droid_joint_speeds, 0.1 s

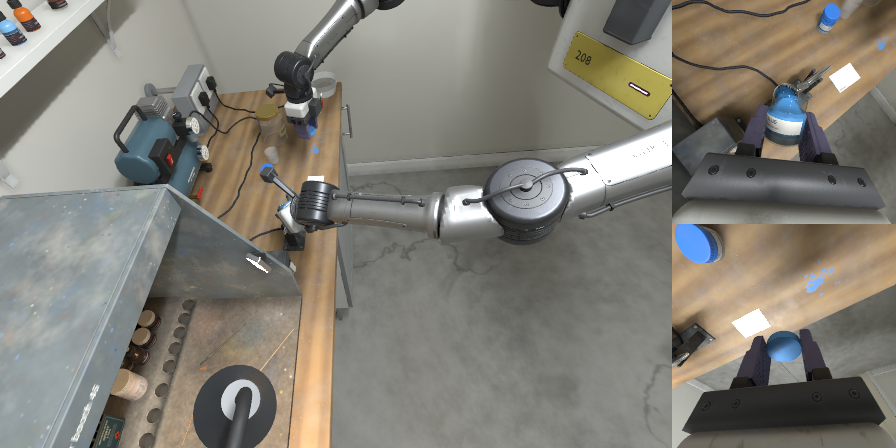R joints 85 52 -103 77 -90 73 -113, 588 -402 137, 0 -1 -100, -65 -76 0, 38. L joints 73 -5 -84 35 101 -43 139, 706 -119 137, 27 -64 -72, -92 -40 0, 39. Torso joints 637. Base. Camera 707 407 731, -11 -61 -79, -94 33 -12

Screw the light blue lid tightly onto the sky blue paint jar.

[0.22, -0.02, 0.06, 0.41, -0.01, 0.26, -0.33, 1.00, 0.00, 0.00, 0.00, -0.01, 0.00, 0.00, -0.01, 0.68, 0.000, 0.000, 0.000, 0.00]
